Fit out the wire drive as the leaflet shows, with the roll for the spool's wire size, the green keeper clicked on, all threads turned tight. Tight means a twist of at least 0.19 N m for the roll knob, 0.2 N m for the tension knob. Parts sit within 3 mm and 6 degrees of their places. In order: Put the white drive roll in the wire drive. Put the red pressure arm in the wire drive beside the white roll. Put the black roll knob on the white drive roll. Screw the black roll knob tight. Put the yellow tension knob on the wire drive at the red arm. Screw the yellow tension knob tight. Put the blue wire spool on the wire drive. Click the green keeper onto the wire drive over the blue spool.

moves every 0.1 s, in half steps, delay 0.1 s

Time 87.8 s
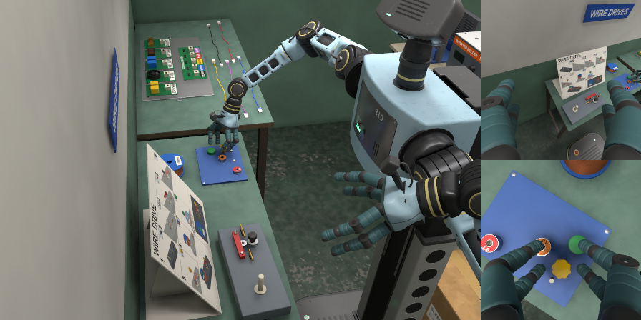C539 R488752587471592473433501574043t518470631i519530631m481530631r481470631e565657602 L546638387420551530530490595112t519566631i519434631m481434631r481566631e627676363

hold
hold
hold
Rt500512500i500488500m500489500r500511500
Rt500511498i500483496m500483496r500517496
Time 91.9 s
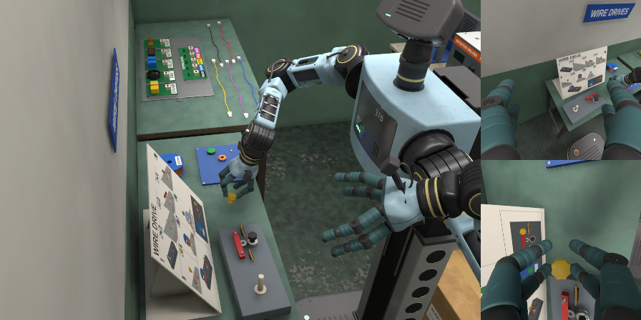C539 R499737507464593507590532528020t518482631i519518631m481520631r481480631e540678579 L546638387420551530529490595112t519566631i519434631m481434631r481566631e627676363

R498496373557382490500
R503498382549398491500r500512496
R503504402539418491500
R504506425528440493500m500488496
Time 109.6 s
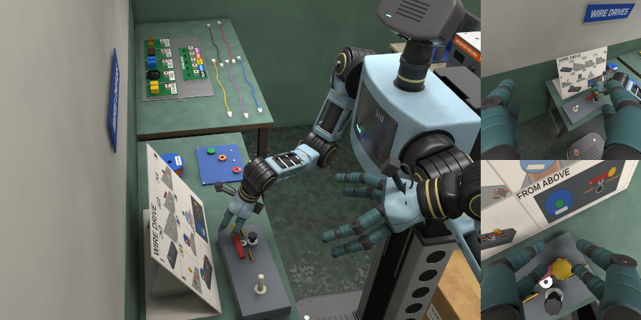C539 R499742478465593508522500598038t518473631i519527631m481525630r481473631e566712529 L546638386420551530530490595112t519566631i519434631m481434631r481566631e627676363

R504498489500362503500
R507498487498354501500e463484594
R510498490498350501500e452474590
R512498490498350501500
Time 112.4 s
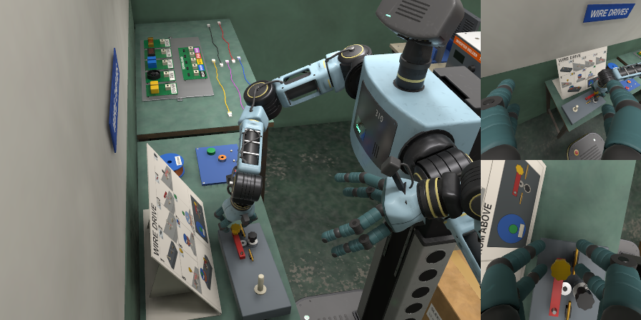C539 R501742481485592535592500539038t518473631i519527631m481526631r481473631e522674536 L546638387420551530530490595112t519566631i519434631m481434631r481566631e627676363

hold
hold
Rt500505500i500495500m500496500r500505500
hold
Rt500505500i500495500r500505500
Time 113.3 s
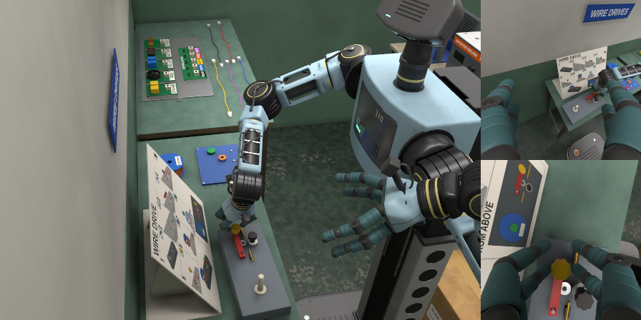C539 R501742481485592535592500540023t518480631i519520631m481521631r481479631e522674536 L546638386420551530530490595112t519566631i519434631m481434631r481566631e627676363

Rt500512495i500482493m500482493r500520492
Rt500519491i500471485m500470485r500532484
Rt500517492i500474486m500470485r500532483
Rt500490504i500513505m500499501r500501500
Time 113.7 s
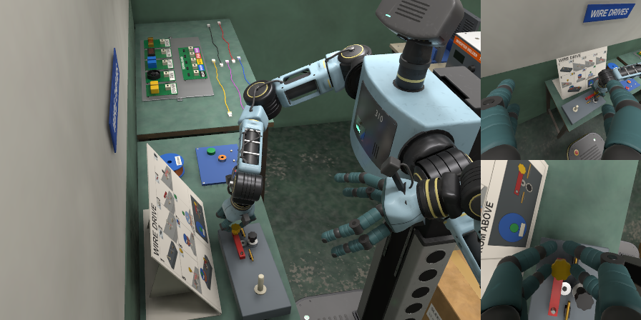C539 R501742481485592535592500540000t518492627i519505625m481519630r481481631e522674536 L546638386420551530530490595112t519566631i519434631m481434631r481566631e627676363

Rt500489505i500515507r500501501
R503498503500504500500i500514506
R505500503500526500500m500497501
R507500505500556500500
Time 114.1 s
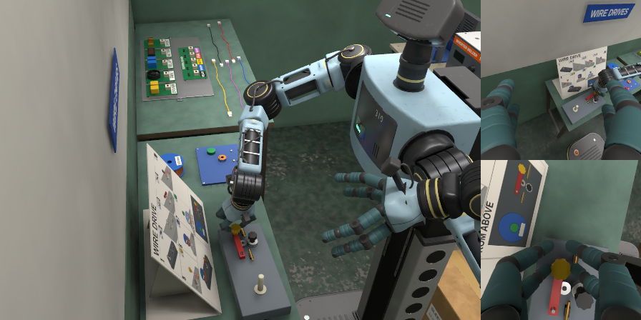C539 R501742481485592535592500539016t518483631i519515630m481520631r481479632e522674536 L546638386420551530530490595112t519566631i519434631m481434631r481566631e627676363

R511502504500592500500m500496500r500504499
R513500503498620501500m500496499r500505499
R516500500500636500500
R516500497500642500500m500495498r500506498
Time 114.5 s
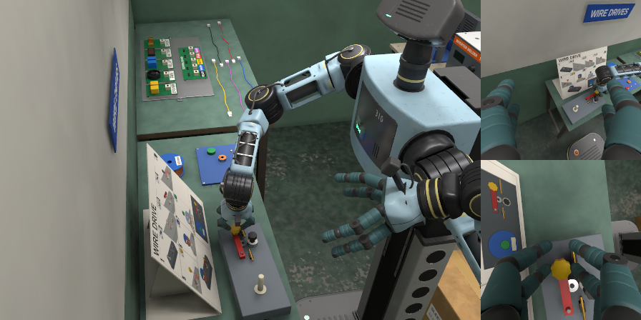C539 R502742481497593538600500508019t518482631i519518631m481520633r481479632e523677533 L546638386420551530530490595112t519566631i519434631m481434631r481566631e627676363

R513500494500646500500
R514500492500646500500m500494498r500506498e512524518
R511500491500646500500m500494498e514524533
R508500488500646500500r500507498
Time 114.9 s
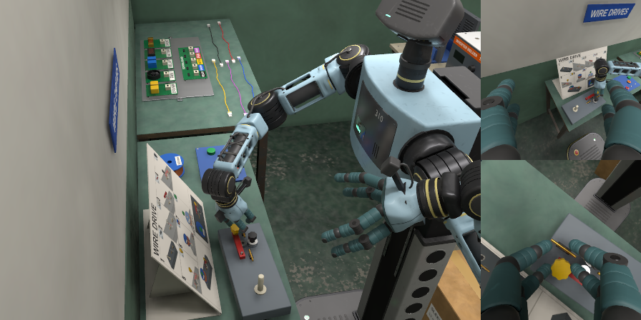C539 R505742480525593528576500435020t518482631i519518631m481520632r481480632e526682534 L546638386420551530530490595112t519566631i519434631m481434631r481566631e627676363

R506500488500648500500m500493497
R503500487500648500500r500508497
R498500488499648498500r500509497
R496500488499648498500m500493498
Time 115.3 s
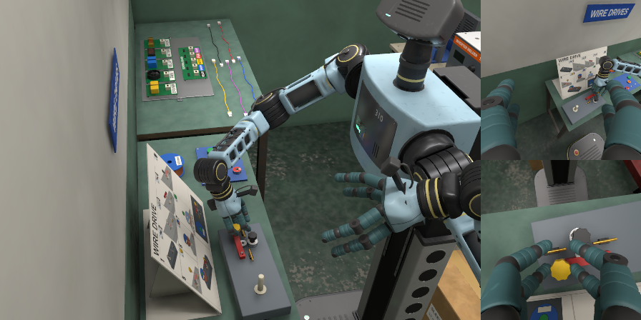C539 R507742477537593498495500400020t518482631i519518631m481520631r481479632e529687542 L546638386420551531530490595112t519566631i519434631m481434631r481566631e627676363

R492498491497648500500r500509497
R491498492497648500500r500510497e550534568
R488498494497648500500m500492498
R487498497497648500500r500510497
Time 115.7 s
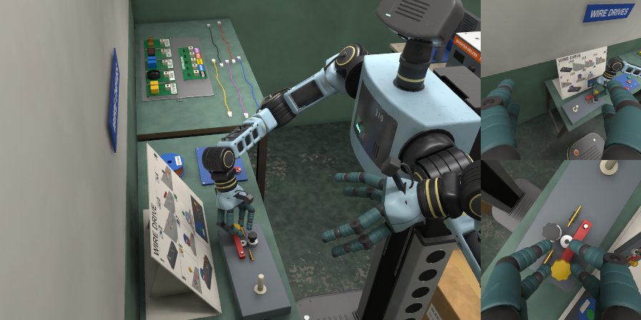C539 R505743475524593472424500435020t518482631i519518631m481520631r481480631e536693553 L546638386420551531530490595112t519566631i519434631m481434631r481566631e627676363

R487498500497648500500
R487498503497648500500m500491497r500511497
R487498506497648500500
R488498507498648501500m500490497r500511497
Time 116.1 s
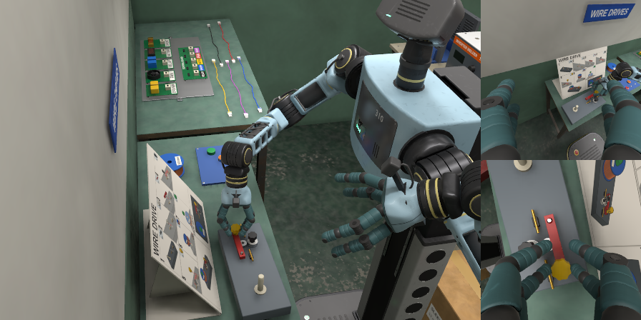C539 R502743474499593463400500501020t518482631i519518631m481520631r481480631e545698559 L546638386420551530530490595112t519566631i519434631m481434631r481566631e627676363

R490498510498648501500
R492498512498648501500m500489497r500512497
R494498515498648501500e538538423
R497498515500646503500e531532411
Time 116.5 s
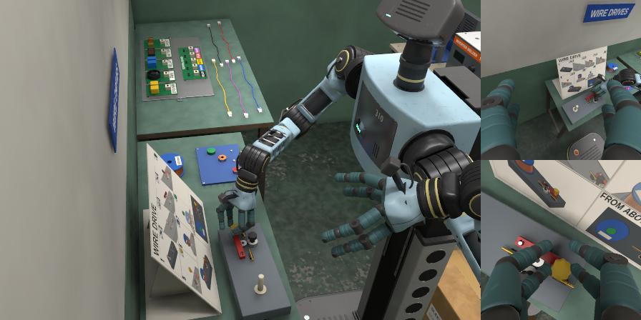C539 R499743475471593477439500580020t518482631i519518631m481520631r481480631e553705554 L546638386420551530530490595112t519566631i519434631m481434631r481566631e627676363

R500498516500636503500m500488497e532526402
R503498513501618502500r500513496e544524395
R503498510501580502500m500488496e538516416
R505498506503544500500
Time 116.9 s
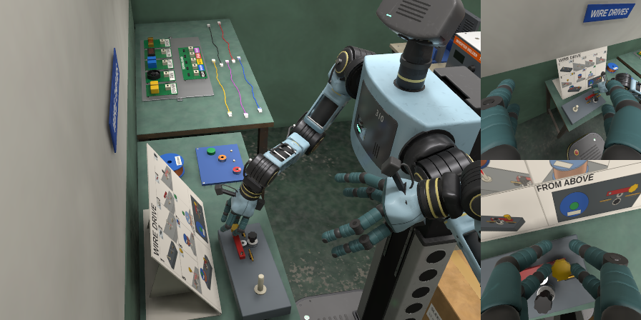C539 R498743478462593503510501599020t518482631i519518631m481520632r481481632e558710539 L546638386420551530530490595112t519566631i519434631m481434631r481566631e627676363

Rm500487496
R503498503r500513496
R503498503500502500500m500486495
Rr500514495
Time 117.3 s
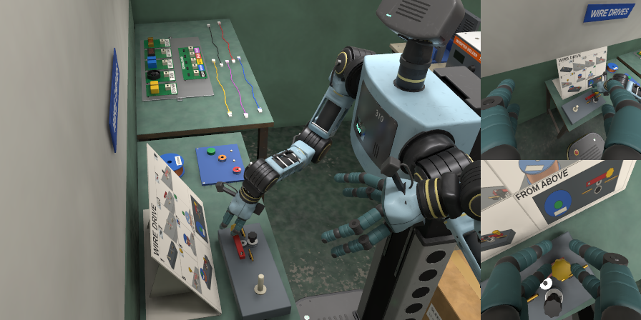C539 R499743479463592511529500596020t518482631i519518631m481520632r481481632e562711533 L546638386420551530530490595112t519566631i519434631m481434631r481566631e627676363

Rt500494500i500506500m500492496r500508496
Rt500491500i500509500m500496496r500504496
Rm500497496r500502496
Rm500498497r500502497
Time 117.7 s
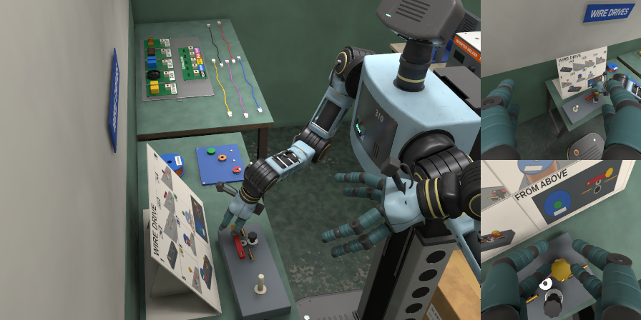C539 R499743479463592511529500596032t518475631i519524631m481520630r481480630e562712533 L546638386420551530530490595112t519566631i519434631m481434631r481566631e627676363

Rm500499498r500501498
Rm500501499r500500499
Rm500502500r500499500
Rm500502501r500498501
R501500502500496500500m500503502r500496502
R502500499500472500500m500504502r500495502e514506504
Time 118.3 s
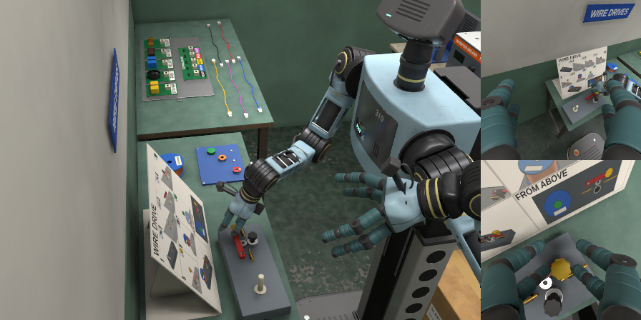C539 R499742479463592511529500596038t518473631i519527631m481523629r481478629e562711533 L546638386420551530530490595112t519566631i519434631m481434631r481566631e627676363

R499500496500442500500
R502500493500406500500
R502500490501378502500
R507500489500360503500m500501500
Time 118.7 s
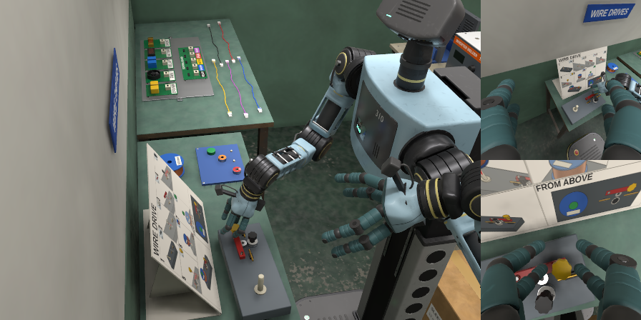C539 R499743477462593499496500600038t518473631i519527631m481526631r481474631e563712537 L546638386420551530530490595112t519566631i519434631m481434631r481566631e627676363

R508498488498350501500e461470595
R512498490498348501500e449462587
R513498494497348500500
R515498496497348500500
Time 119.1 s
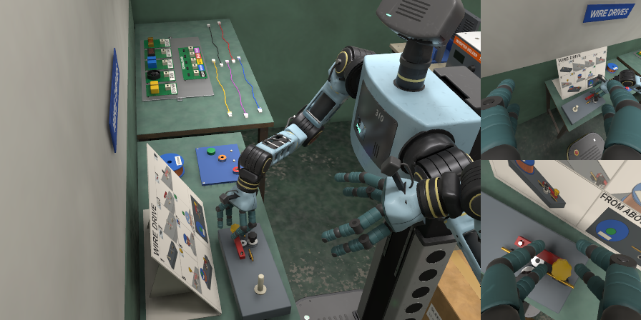C539 R500743475474592472424499565038t518473631i519527631m481527631r481473631e558709551 L546638387420551530530490595112t519566631i519434631m481434631r481566631e627676363

R516498500496348498500
R515496503496348498500
R515496506495348497500
R513496507495346497500
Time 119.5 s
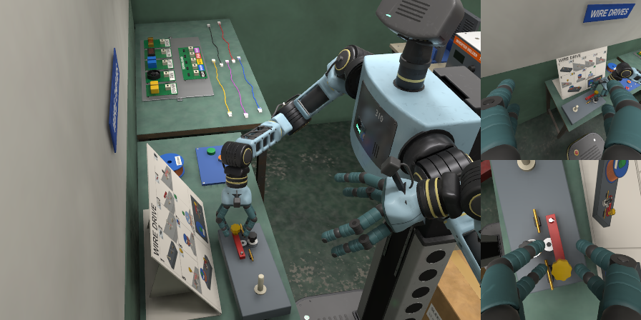C539 R503743474504592462401499488038t518473631i519527631m481527631r481473631e548702556 L546638386420551530530490595112t519566631i519434631m481434631r481566631e627676363

R513496510497346497500e424446451
R510496512499346498500
R508496517499348498500
R505496516500348497500
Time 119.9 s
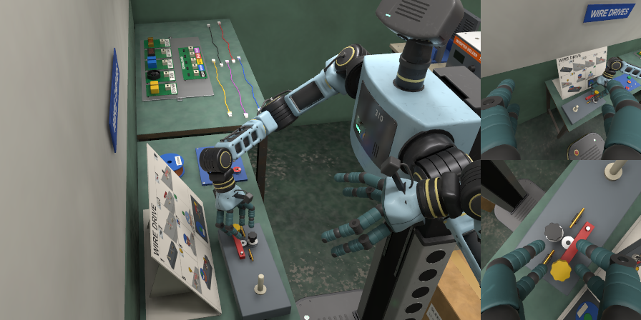C539 R506743475533592477443500417038t518473631i519527631m481527631r481473631e536694550 L546638386420551530530490595112t519566631i519434631m481434631r481566631e627676363

R504496517502348499500
R501496517502348499500
R498496517502348499500
R494496515502348499500e475456446
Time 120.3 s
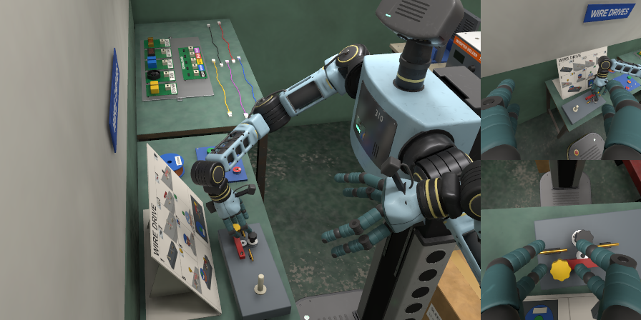C539 R506743478540591505513500401038t518473631i519527631m481527631r481473631e529686538 L546638386420551530529490595112t519566631i519434631m481434631r481566631e627676363

R491498515500348500500e477458462
R489498512500348500500
R488498510501348502500
R488498507503348500500
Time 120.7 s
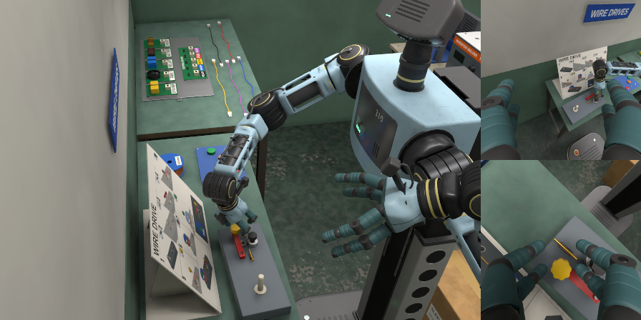C539 R504743481519592535588500453038t518473631i519527631m481527631r481473631e525680531 L546638386420551530530490595112t519566631i519434631m481434631r481566631e627676363

R488498504503350500500
R488498502502362499500
R492500499502380499500
R496500498502418499500
